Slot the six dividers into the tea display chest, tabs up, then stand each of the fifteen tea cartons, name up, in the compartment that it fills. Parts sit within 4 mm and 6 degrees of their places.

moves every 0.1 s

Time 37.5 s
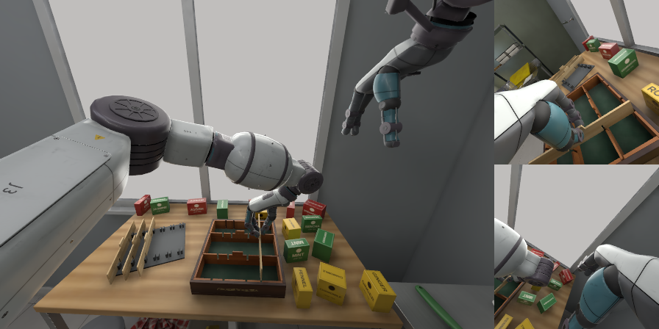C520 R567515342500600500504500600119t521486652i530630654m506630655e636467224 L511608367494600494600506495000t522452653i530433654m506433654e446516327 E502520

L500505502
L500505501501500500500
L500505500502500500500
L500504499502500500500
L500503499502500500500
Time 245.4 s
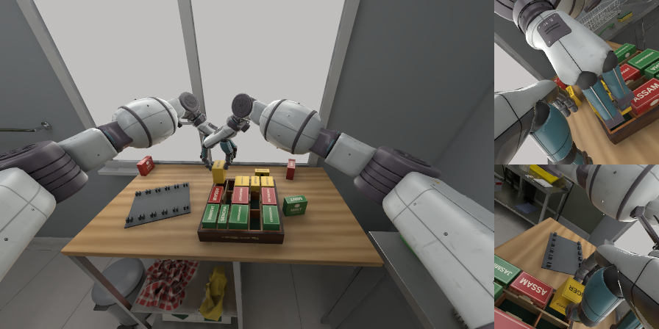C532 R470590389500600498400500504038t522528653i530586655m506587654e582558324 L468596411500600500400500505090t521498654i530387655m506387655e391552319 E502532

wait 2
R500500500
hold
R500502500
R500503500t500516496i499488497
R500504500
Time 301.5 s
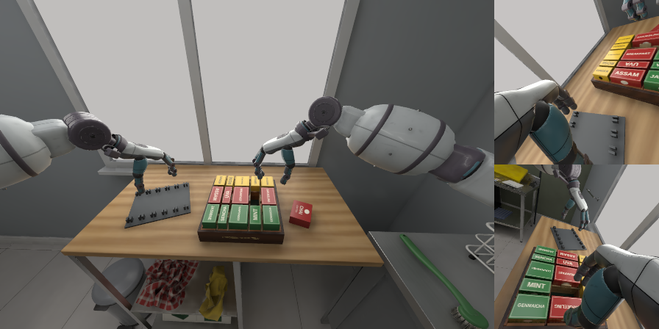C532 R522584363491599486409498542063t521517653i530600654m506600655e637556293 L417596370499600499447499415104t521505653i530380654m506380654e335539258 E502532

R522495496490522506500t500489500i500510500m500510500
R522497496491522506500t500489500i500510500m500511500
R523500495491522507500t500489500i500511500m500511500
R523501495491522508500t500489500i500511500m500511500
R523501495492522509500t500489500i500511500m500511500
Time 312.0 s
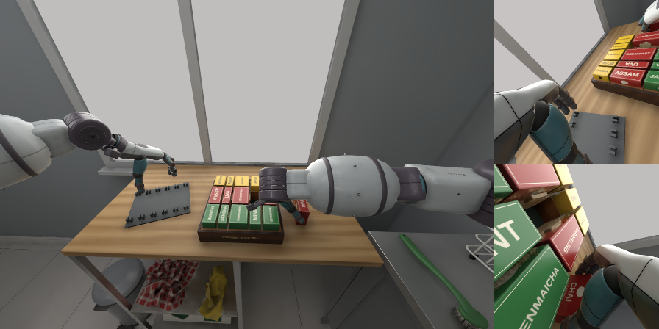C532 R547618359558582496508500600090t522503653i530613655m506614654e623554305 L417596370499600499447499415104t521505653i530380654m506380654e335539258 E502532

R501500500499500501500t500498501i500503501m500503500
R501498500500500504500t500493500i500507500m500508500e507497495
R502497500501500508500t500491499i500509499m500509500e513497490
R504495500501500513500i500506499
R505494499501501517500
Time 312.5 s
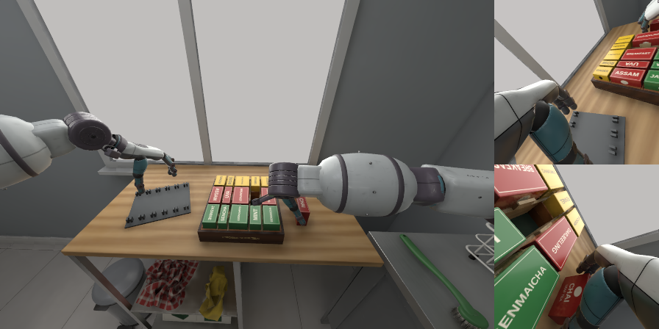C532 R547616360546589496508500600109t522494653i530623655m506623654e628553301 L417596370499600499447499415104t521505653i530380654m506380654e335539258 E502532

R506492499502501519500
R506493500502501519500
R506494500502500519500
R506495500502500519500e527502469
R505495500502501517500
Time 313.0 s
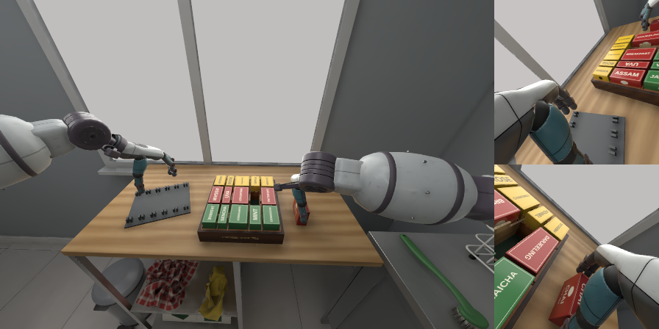C532 R549613359514599499509500600109t522493653i530623655m506623654e643555286 L417596370499600499447499415104t521505653i530380654m506380654e335539257 E502532

R504494500501501514500
R503496500501500511500
R502498500501500507500
hold
hold
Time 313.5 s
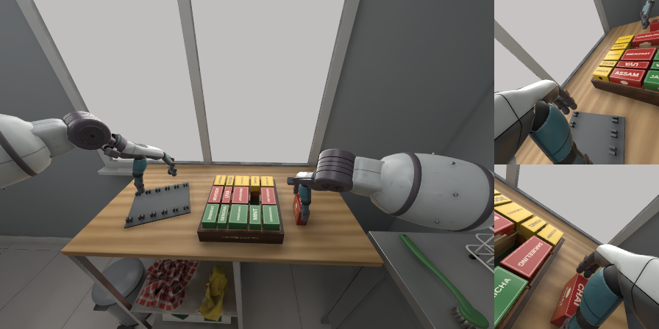C532 R549612359501600500509500600109t522493653i530623655m506623654e649556278 L417595370499600499447499415104t521505653i530380654m506380654e335539258 E502532

R500500500500500501500
hold
hold
R500501500t499502500i500498500m500498500
R500501500500499500500t499506500i500495500m500495500
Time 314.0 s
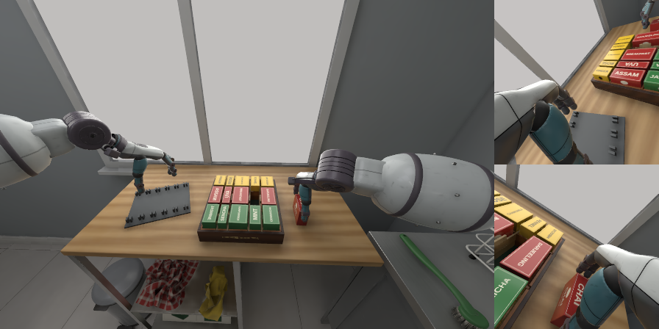C532 R549612359500600500509500600107t521495653i530622655m506622654e650557277 L417595370499600499447499415104t521505653i530380654m506380654e335539258 E502532

Rt500509500i500492500m500491500
Rt500510500i500491500m500490500
Rt500506500i500490500m500489500
Rt500505500i500496500m500495500
Rt500505500i500499500m500500499
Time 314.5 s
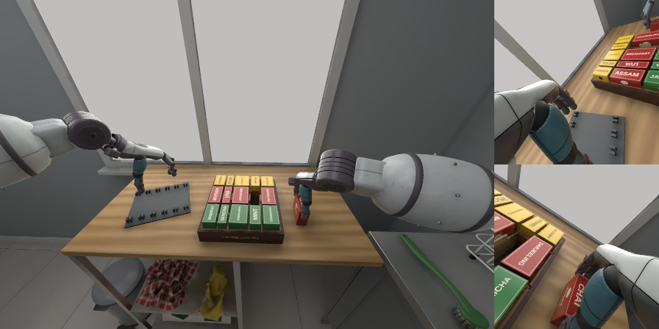C532 R549612359500600500508500600088t522503653i530612655m506611654e650557277 L417595370499600499447499415104t521505653i530380654m506380654e335539258 E502532

R500498500t500514501i500496501m500499500
R500495500t500520500i500490501m500495500
R500491500t501520500i500488500m500493500
R500488500i499487500m500491500
R500482500
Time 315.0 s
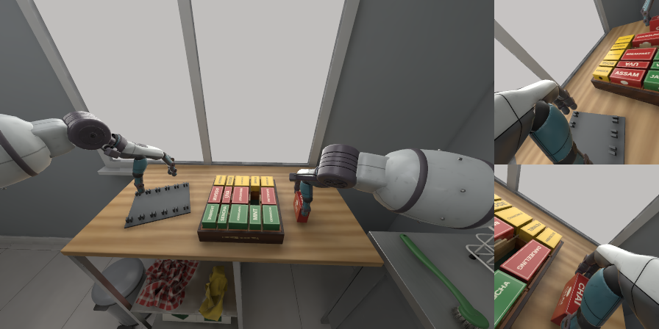C532 R549608359500600500509500600086t522506653i530612655m506612655e650555277 L417595370499600499447499415104t521505653i530380654m506380654e335539258 E502532

R500477500e500488501
R498473500m500493499e500486502
R496470501e496486506
R491471501e495488509
R487473502499499500500
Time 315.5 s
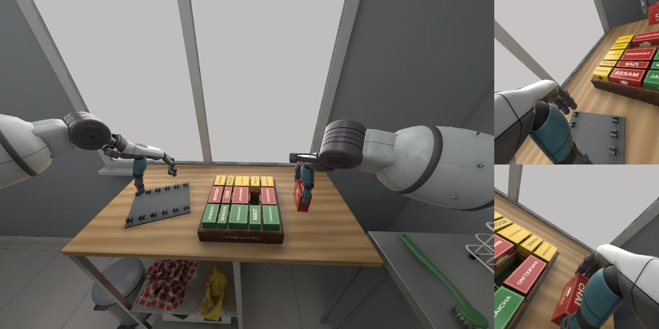C532 R547593360499600500508500600085t522506653i529612655m505612654e649549279 L417596370499600499447499415104t521505653i530380654m506380654e335539258 E502532

R480478504
R474483506500499500500
R468489506
R463493506500499500500e474494529
R459497507t500519500e470495531
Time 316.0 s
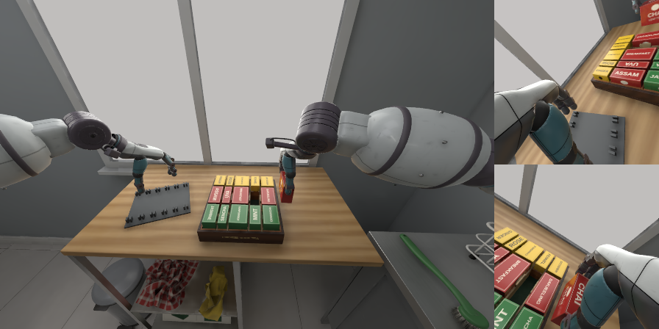C532 R533587362499600500507500600085t522506653i529612655m505612654e638546291 L417595370499600499447499415104t521505653i530380654m506380654e335539258 E502532

R459500508500499500500e468497530
R459502507e469500528
R461502507501499500500e468501526
R467503505e473502521
R473503505501499500500e478501516
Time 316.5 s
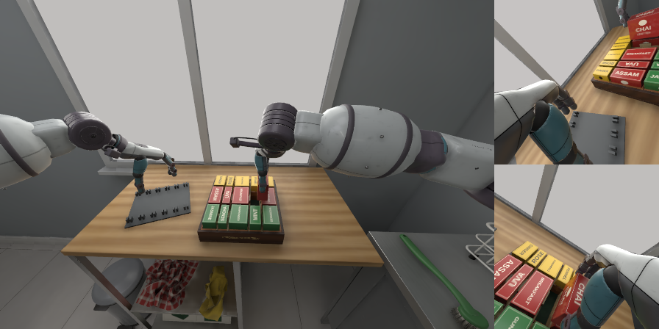C532 R511588366500600500505500600085t522506654i529612655m505612654e622546306 L417596370499600499447499415104t521505653i530380654m506380654e335539258 E502532

R481503503e484501511
R487502502500499500500
hold
hold
hold
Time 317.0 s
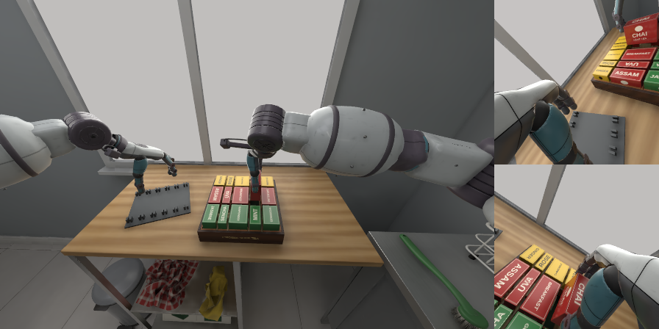C532 R506589367500600500504500600085t522506654i529612655m505612654e617546309 L417596370499600499447499415104t521505653i530380654m506380654e335539258 E502532

hold
R499502499t499519500i500488501m501493500
R499504499501499500500
R499505499
R500505499501499500500
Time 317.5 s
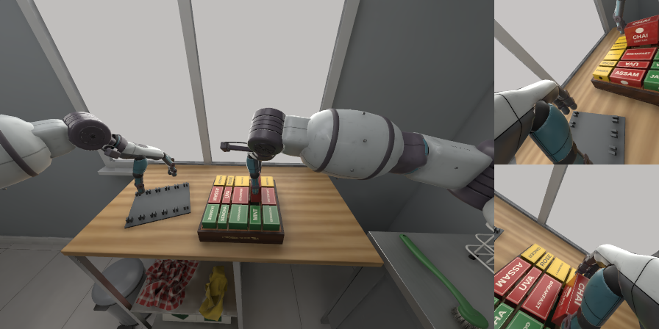C532 R506590367500600501503499600086t520506654i530612655m506612654e617547309 L417596370499600499447499415104t521505653i530380654m506380654e335539258 E502532

R500507499
R501508500
R500508500
R500506500
hold
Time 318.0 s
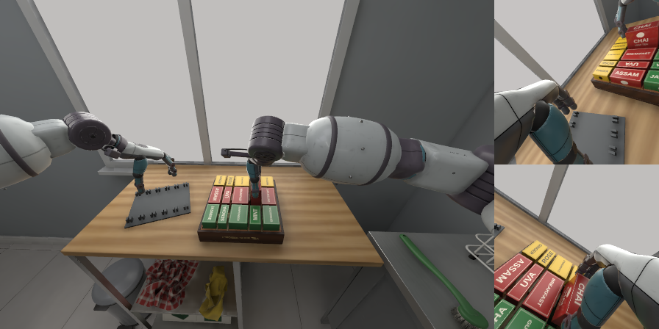C532 R506594366500600501503499600086t520506654i530612655m506612654e618549309 L417596370499600499447499415104t521505653i530380654m506380654e335539258 E502532

hold
R500500500t502519500i500488500
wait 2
R500500501500501501500
R499500501501502501500
R499501500
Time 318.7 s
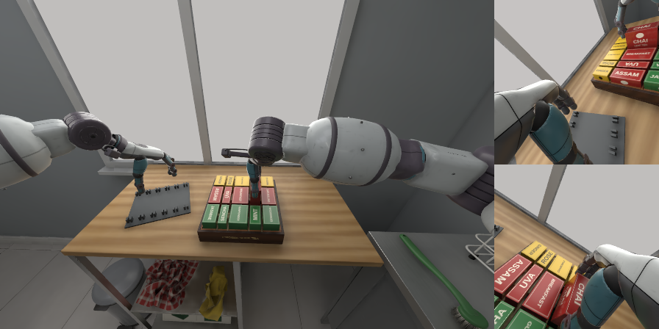C532 R506594367499600502504498600086t521506654i530611655m506612654e618550309 L417596370499600499447499415104t521505653i530380654m506380654e335539258 E502532

hold
R500502500
R501503500
R501505500
R500505500
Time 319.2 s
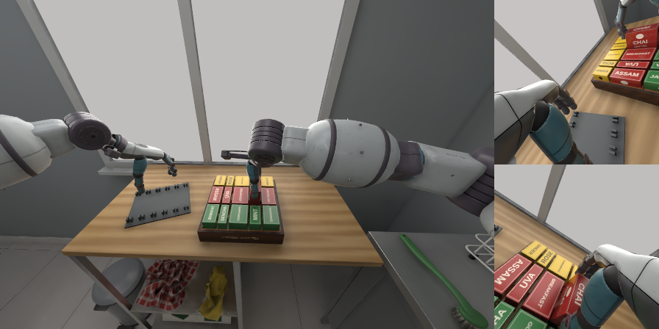C532 R506595367499600502504498600086t521506654i530611655m506612655e618551309 L417596370499600499447499415104t521505653i530380654m506380654e335539258 E502532

R500505500
R499505500
hold
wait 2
Rt503519499m499493499
R500504500
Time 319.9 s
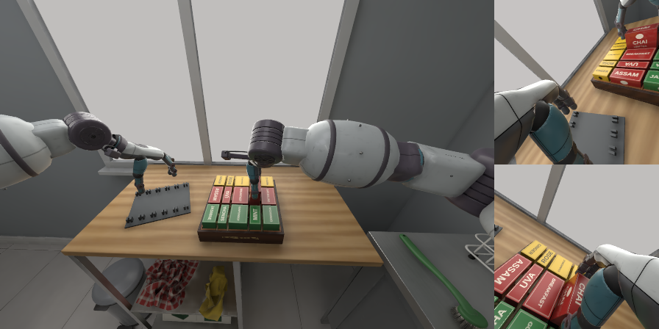C532 R506596367499600502504498600085t521506653i530612655m506612655e618551309 L417596370499600499447499415104t521505653i530380654m506380654e335539258 E502532

hold
R501503499
R501503499
R501503500e502497499
hold
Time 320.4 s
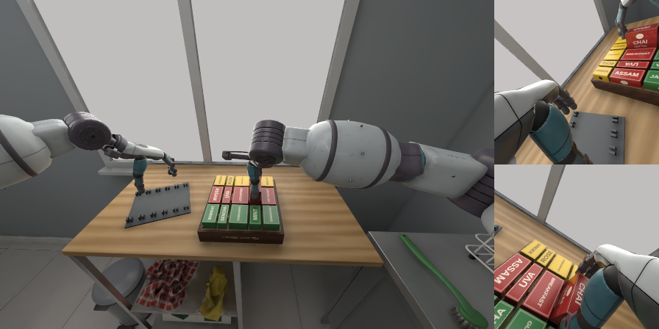C532 R507596367499600502504498600085t522506653i530612655m505612654e618551308 L417596370499600499447499415104t521505653i530380654m506380654e335539258 E502532

hold
hold
hold
R500502500
R500500500
hold
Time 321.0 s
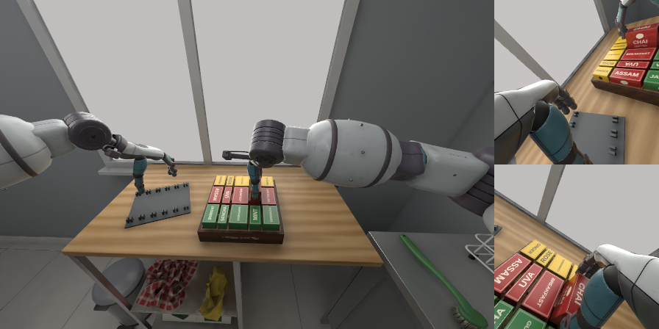C532 R507596367499600502504498600085t522506653i530612655m505612654e618550308 L417596370499600499447499415104t521505653i530380654m506380654e335539258 E502532

R500499500
hold
Rt500519500m501493500
hold
hold
